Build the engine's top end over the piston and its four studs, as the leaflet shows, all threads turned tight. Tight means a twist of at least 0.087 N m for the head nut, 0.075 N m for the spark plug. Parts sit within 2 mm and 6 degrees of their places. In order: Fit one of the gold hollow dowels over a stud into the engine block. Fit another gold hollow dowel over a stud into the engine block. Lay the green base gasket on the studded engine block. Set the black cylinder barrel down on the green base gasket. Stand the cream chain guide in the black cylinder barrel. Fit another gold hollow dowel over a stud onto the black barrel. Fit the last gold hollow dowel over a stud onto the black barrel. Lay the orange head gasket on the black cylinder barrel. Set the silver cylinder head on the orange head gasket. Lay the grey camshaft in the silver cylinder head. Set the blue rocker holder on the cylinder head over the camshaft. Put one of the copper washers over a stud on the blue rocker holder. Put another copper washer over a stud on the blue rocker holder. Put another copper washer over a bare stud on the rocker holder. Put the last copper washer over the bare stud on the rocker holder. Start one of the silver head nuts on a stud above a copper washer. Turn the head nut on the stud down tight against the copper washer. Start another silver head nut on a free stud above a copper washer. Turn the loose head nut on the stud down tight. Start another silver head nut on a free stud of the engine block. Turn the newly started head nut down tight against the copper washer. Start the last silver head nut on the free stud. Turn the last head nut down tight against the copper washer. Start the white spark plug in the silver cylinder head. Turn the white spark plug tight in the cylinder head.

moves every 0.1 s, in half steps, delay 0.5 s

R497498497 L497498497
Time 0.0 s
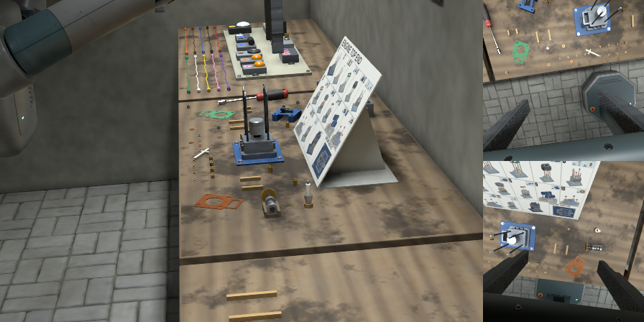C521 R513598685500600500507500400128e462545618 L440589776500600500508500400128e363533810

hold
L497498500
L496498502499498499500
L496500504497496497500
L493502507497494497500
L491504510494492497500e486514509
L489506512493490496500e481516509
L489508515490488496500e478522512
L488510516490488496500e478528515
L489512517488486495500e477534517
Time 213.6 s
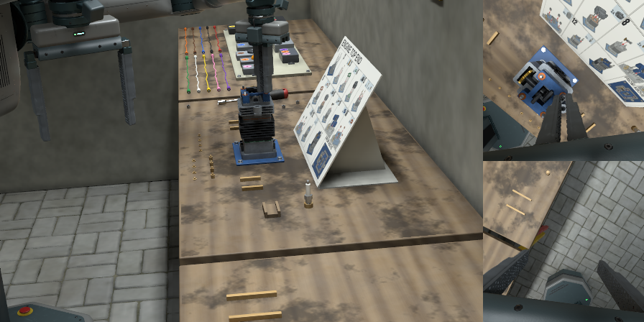C521 R434598550500600501409500458128e354550572 L507636728500600500585500447011e456584795

L504498498500376500500
L506498500500360500500e502496489
L504498501500356500500
L504496504500354500500
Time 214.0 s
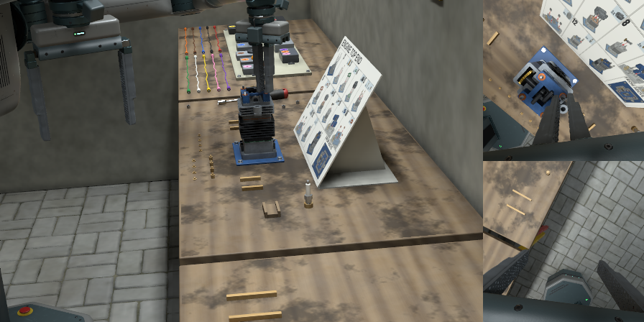C521 R434598550500600501409500458128e354550572 L507636728500600500585500448014e456584795

L503496506500354500500
L503498506500354500500
L502498507500356500500
L500498506500364500500
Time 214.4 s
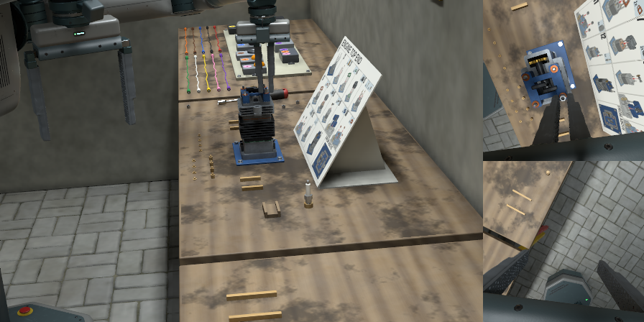C521 R434598550500600501409500458128e354550572 L508637728500600500600500505014e456584794

L499498507500402500500
L499498504500446500486
hold
hold
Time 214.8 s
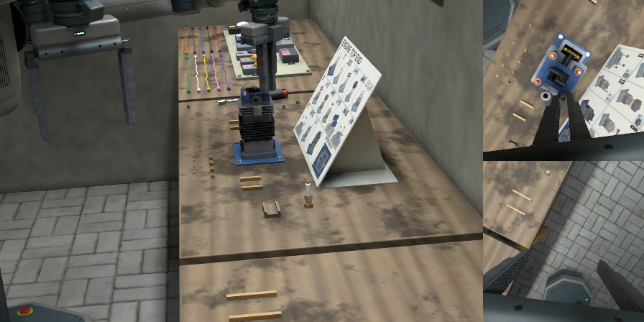C521 R434598550500600501409500458128e354550572 L509636728500600500571500571014e456584794

hold
L497498500500508500500
L497498497500546500500
L496498496500590500500
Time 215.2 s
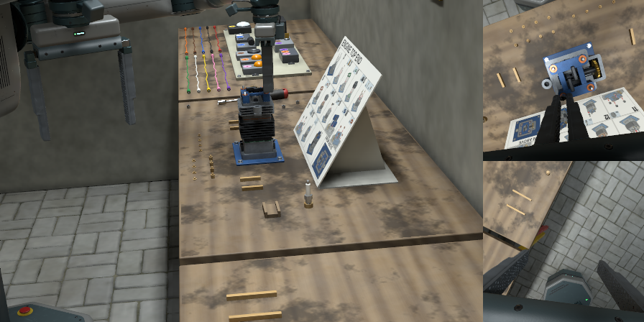C521 R434598550500600501409500458128e354550572 L509636729500600500506500600009e456584794

L494498495500624500500
L494498495499638499500
L493498496499642499500e501496496
L493498496500642500500
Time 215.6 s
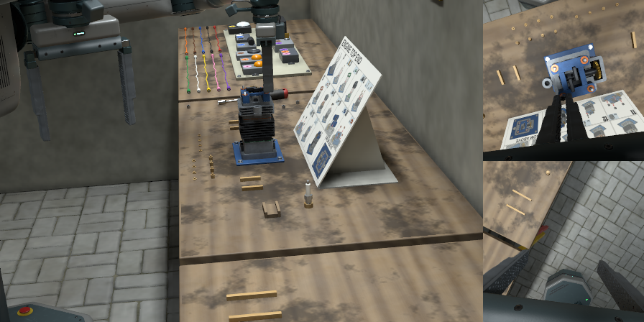C521 R434598550500600501409500458128e354550572 L509636729500600500504500600009e456584794

L491498498500642500500
L492498500500642500500
L492498500500644500500
L492498503500644500500
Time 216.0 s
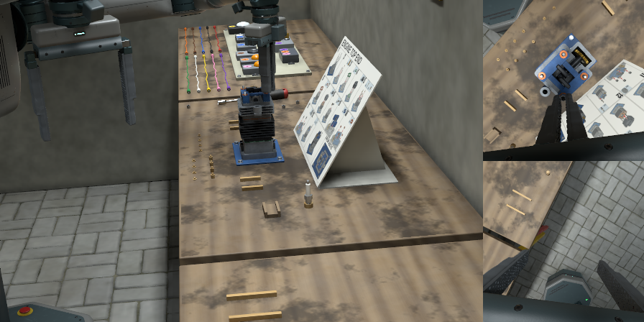C521 R434598550500600501409500458128e354550572 L509636728500600500551500586009e456584794

L492498503500644500500
L493498505500636500500
L496498504500598500500
L497498503
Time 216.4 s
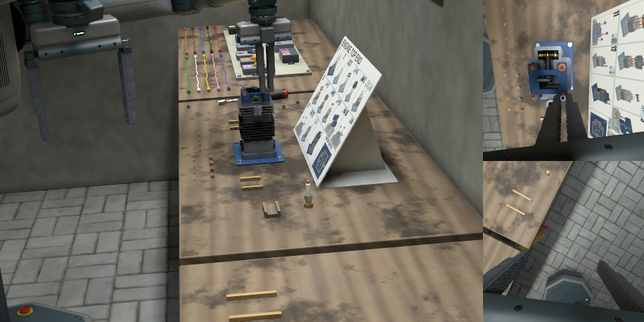C521 R434598550500600501409501458128e354550572 L508637727500600500599500511009e456584794

hold
hold
hold
hold
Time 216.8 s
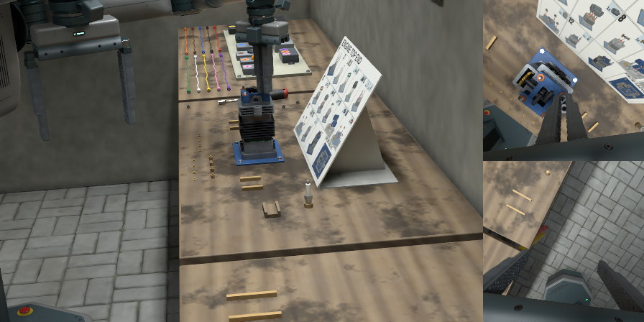C521 R434598550500600501409501458128e354550572 L507637728500600500582500442009e456584795

L499498501499500499510
L499498501499500499503
L497486503
L492464512501498499500
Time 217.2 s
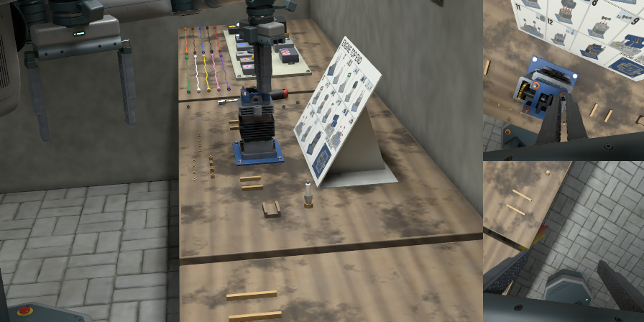C521 R434598550500600501409501458128e354550572 L506637728500600500559500419009e455584795

L480452533500492500500
L460452574501484501500
L441470609501478501500
L431486629500474500500e445502623
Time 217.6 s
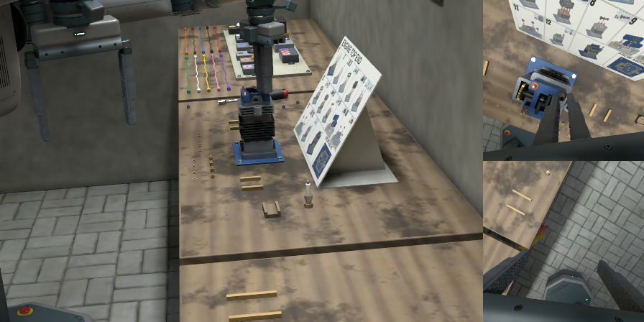C521 R434598549500600501409500458128e354550572 L507637728500600500558500419012e455584795

L427498636500472500500e434506629
L424506639500472500500e427506625
L424512639500472503500
L423516638500472503500
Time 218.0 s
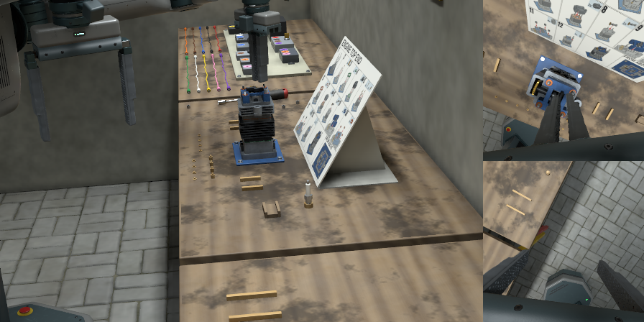C521 R434598549500600501409501458128e354550572 L503630735500600500563500422012e454582800

L424520637500472503500
L424524637501472501500
L424528637501472501500
L426530635500472500500
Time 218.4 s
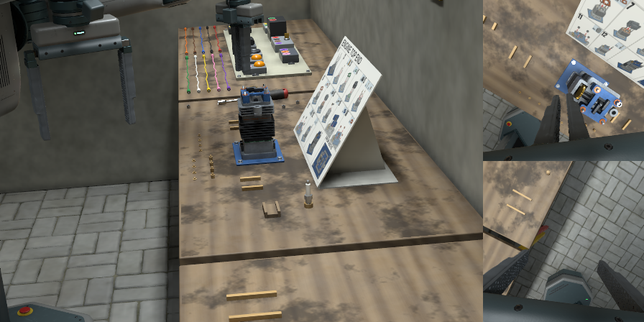C521 R434597550500600501409501458128e354550572 L493629755501600500573499431012e443582822

L426534635500472500508
L427536634501472501500
L428540632501472501500
L428546632501472501500
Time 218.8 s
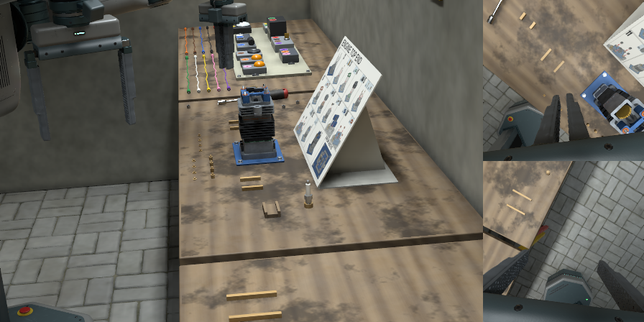C521 R434598550500600501409500458128e354550572 L481633778500600500583500444012e428585842

L428552629500472500500
L430558628500472500500e379504544
L432566622500472500500e387506535
L436576618500472500500e395506526
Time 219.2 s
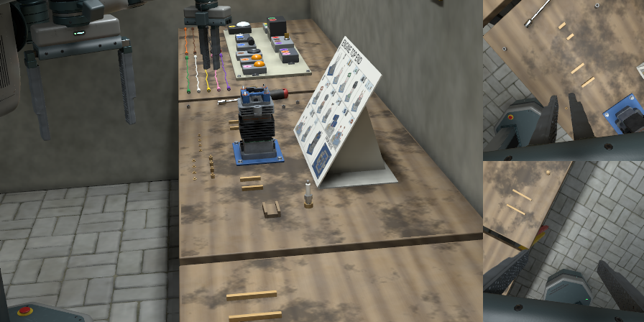C521 R434598550500600501409500458128e354551572 L468640804501600500592499460020e407588858

L443584605500472500500e413502518
L449590589501474501500e431500513
L462588565501478501500e458502508
L475578542501484499500
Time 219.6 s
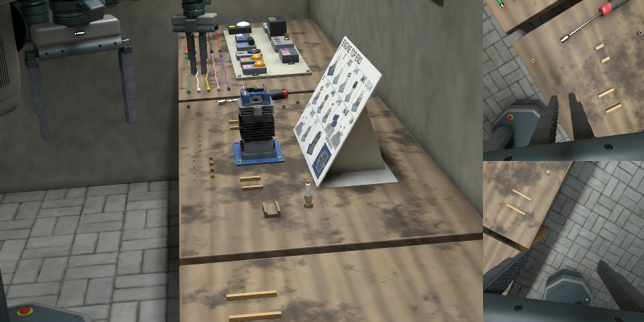C521 R434598550500600501409500458128e354551572 L457649826500600500597500475020e386588868

L485560522501488499500
L492540509
L494522503500496500500
L497510500
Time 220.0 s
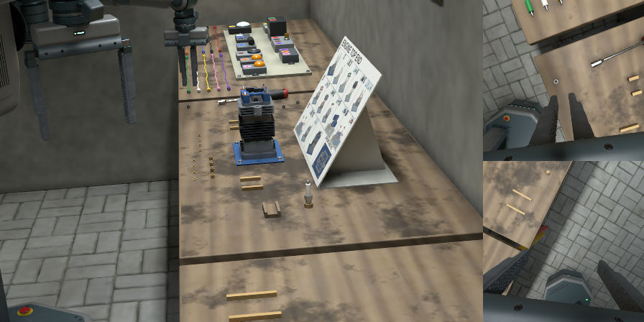C521 R434598550500600501409500458128e354551572 L449663843500600500600500491020e370589872

L497502500500498500500
hold
hold
hold
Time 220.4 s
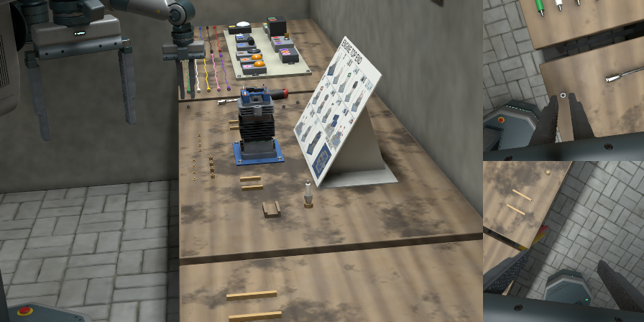C521 R434598550500600501409500458128e354551572 L446673847500600500600500497020e366589872

hold
hold
L500496497
hold
hold
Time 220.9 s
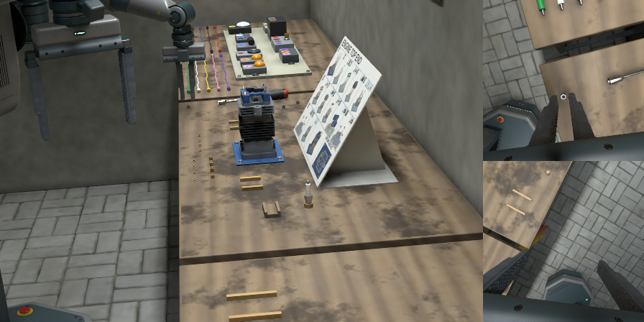C521 R434598550500600501409500458128e354551572 L446675848500600500600500499020e366589872

hold
L497510500
L497520500
L497526500
L497524500
L497516500
L496510499
